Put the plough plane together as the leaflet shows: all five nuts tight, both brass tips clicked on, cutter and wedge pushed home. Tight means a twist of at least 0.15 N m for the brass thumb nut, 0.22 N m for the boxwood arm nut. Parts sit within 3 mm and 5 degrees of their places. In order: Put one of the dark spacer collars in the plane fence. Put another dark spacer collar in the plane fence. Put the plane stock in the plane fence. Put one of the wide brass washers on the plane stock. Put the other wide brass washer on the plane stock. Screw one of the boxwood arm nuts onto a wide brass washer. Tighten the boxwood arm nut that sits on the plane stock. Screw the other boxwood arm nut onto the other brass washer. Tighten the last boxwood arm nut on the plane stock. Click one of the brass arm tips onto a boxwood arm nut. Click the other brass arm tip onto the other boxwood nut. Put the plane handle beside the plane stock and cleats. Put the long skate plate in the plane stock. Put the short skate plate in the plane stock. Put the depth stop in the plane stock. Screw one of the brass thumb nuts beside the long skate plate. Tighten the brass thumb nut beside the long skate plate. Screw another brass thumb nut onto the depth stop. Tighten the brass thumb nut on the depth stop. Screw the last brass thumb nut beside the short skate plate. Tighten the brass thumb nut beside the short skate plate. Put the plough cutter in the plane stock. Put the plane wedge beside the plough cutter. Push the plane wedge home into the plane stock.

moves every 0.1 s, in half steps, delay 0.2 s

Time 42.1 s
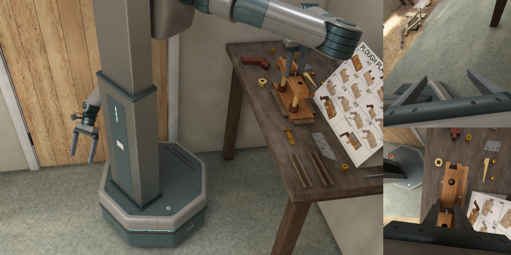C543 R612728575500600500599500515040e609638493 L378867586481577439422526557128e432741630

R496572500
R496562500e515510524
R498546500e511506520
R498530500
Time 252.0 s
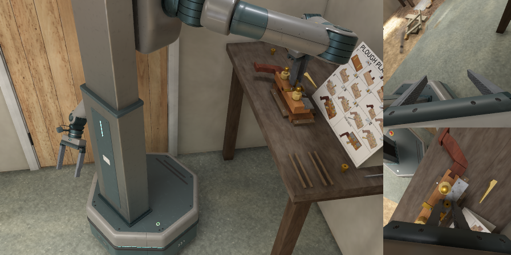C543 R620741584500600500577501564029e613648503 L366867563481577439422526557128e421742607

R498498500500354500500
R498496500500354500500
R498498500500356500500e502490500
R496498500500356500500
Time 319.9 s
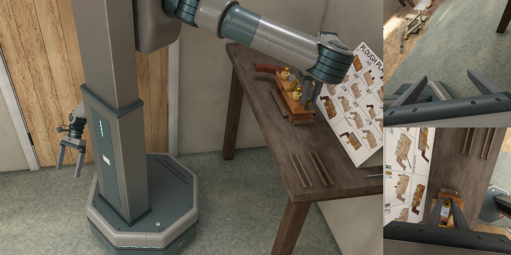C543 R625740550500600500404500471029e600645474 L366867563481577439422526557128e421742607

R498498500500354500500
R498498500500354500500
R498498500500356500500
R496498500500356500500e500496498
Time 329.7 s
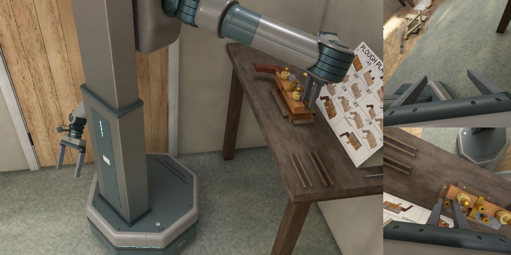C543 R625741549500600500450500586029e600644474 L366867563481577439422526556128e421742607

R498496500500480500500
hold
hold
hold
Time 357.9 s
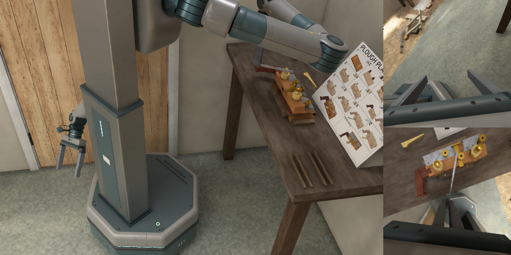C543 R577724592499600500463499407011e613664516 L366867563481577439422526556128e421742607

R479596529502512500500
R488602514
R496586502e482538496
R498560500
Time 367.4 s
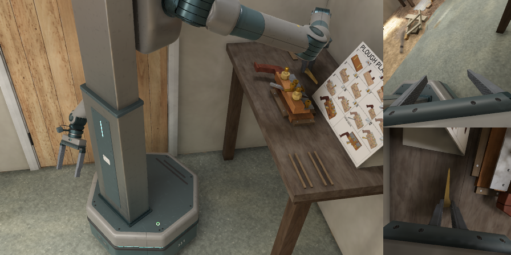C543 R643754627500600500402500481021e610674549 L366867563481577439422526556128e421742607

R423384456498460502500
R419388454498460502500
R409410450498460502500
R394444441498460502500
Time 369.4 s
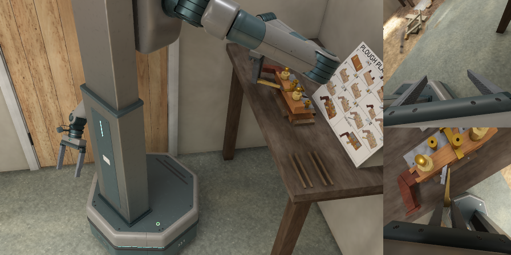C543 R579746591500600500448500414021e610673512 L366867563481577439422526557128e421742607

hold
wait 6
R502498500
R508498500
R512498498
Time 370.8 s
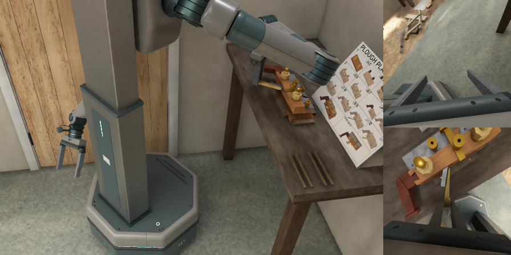C543 R581748591500600500448500414021e609673511 L366867563481577439422526557128e421742607

R508498494
R506498496
hold
hold
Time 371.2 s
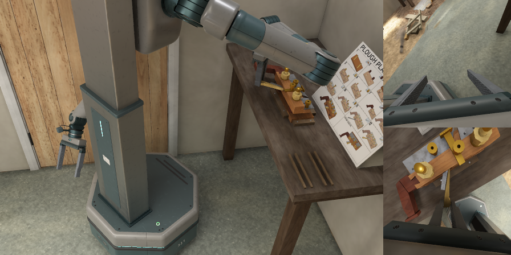C543 R584748590500600500448500414021e609672510 L366867563481577439422526557128e421742607

hold
R504498496
R510498492
R516498490e502484488
R520498487
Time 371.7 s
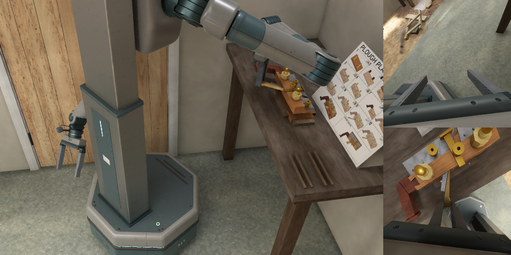C543 R584748589500600500448500414021e609672509 L366867563481577439422526557128e421742607

R520498487
R518498488
hold
hold
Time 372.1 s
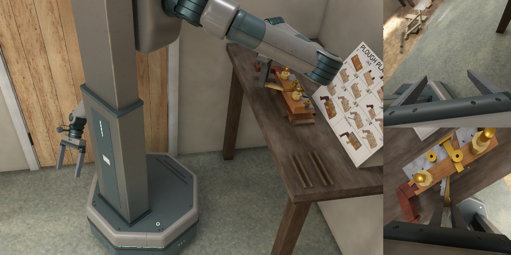C543 R588748587500600500448500414021e609669506 L366867563481577439422525557128e421741607

R500498500498500500500
hold
hold
hold
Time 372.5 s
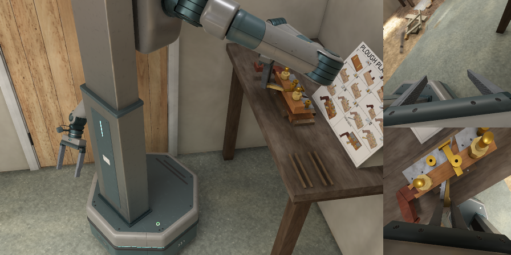C543 R589748586500600500448500414021e609669505 L366867563481577439422526557128e421741607

R496496500500500500510
R496496500500500500509
hold
R498498500
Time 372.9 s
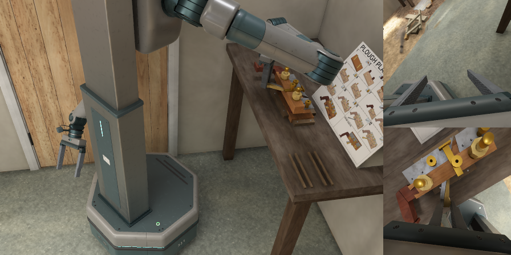C543 R589748586500600499448499414023e609669506 L366867563481577439422526557128e421741607

R492498504
R482498508
R472498515
R466498519
R470498515
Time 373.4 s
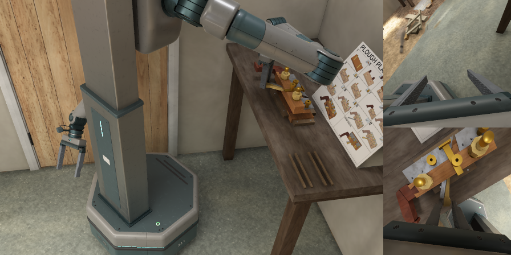C543 R588748587500600499448499414030e609669506 L366867563481577439422526557128e421741607

R480498511
hold
hold
R498498500502502500470
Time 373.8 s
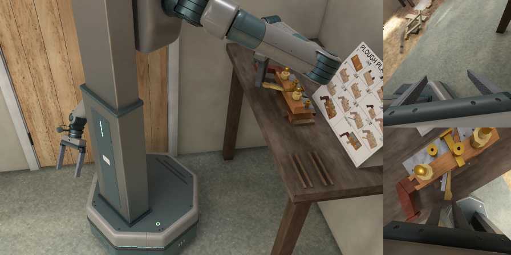C543 R584748590500600499448499414030e609671510 L366867563481577439422526557128e421741607

hold
hold
R498498500500500500500
R500498498
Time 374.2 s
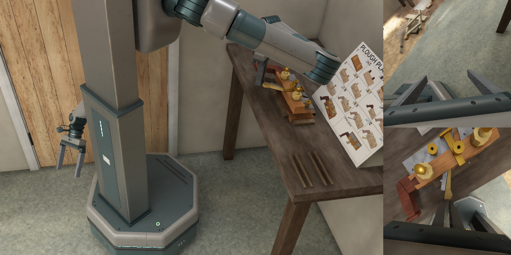C543 R584748590500600500448500415000e609671510 L366867563481577439422526557128e421741607

R508498494
R516498490
R522498485
R524500483
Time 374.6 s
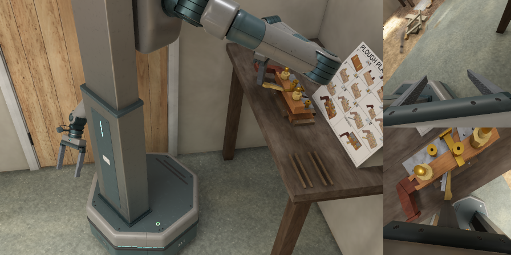C543 R585748589500600500448500415000e609671509 L366867563481577439422526556128e421741607

R524500483
R522498483
R516498488
R512498492
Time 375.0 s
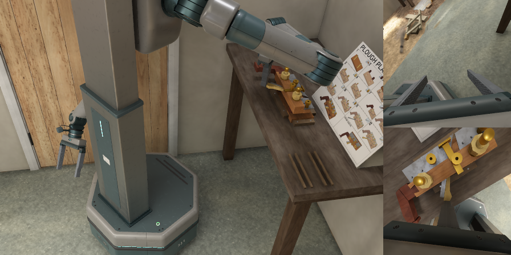C543 R589748587500600500448500415000e609669506 L366867563481577439422526556128e421741607

R510500494
R508498494
R506498494
R504498496
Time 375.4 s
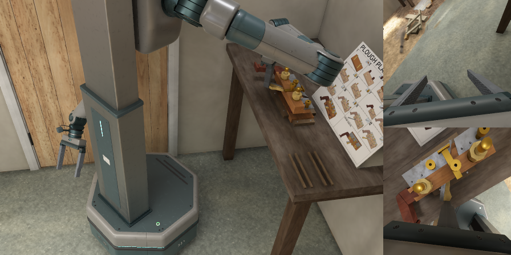C543 R591748585500600500448500415000e609668504 L366867563481577439422526557128e421741607

hold
hold
hold
R498498500
R500498498
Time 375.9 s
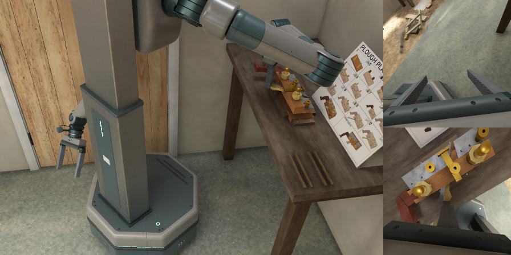C543 R592748584500600500448500415000e609668503 L366867563481577439422526557128e421741607

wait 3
R488498506
R478496513
R478486513
R484472506
R494448502e508478504
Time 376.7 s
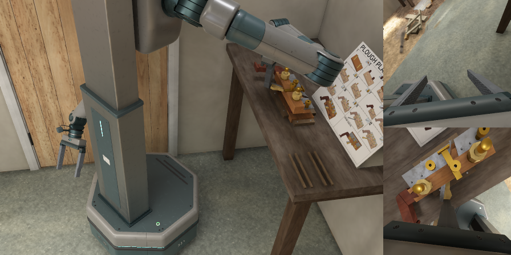C543 R591748585500600500448500415000e609668503 L366867563481577439422526557128e421741607

R496426500500500500540e512464502
R498400500500500500540
R498386500500500500540
R496384500500500500520
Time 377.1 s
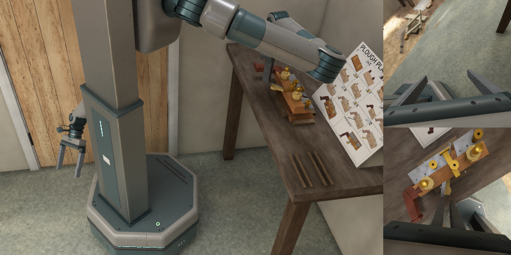C543 R590739586500600500448500415031e610666504 L366867563481577439422526557128e421742607

R496394500
R496418500
R498442500
R498466500
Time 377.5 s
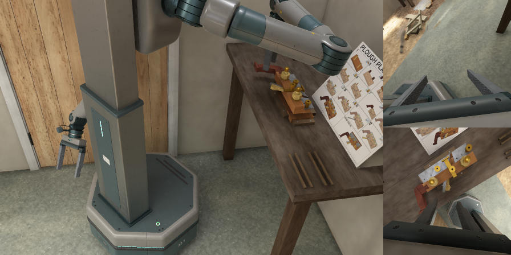C543 R590721586500600500448500415060e612658505 L366867563481577439422526556128e421742607

hold
hold
hold
hold
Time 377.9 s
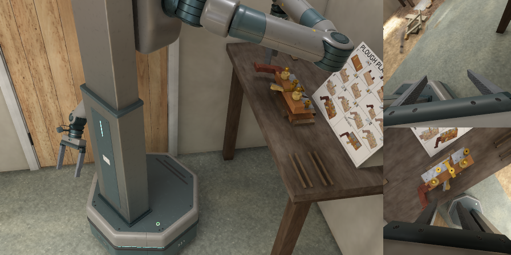C543 R590715586500600500448500415060e613655505 L366867563481577439422526557128e421742607

hold
hold
hold
hold
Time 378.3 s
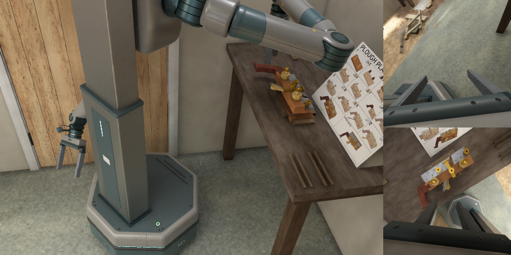C543 R590715586500600500448500415060e613655505 L366867563481577439422526557128e421742607

hold
hold
hold
hold
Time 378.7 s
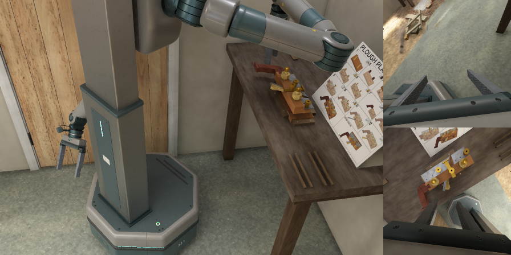C543 R590715586500600500448500415060e613655505 L366867563481577439422526557128e421742607

done
